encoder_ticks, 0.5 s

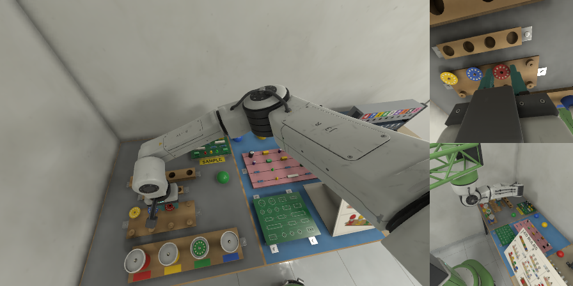R joints 22 75 -112 86 -104 68 -87, 753 188 35, 0 0 -100, -41 -91 0, 38. Torso joints 540. Base. Camera 506 153 616, 53 -35 -77, -55 -83 0
2302,2906,773,3024,864,2818,1062,38,540,0,0,2048

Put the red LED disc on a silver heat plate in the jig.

2239,2958,822,3121,890,2884,1195,35,540,0,0,2048
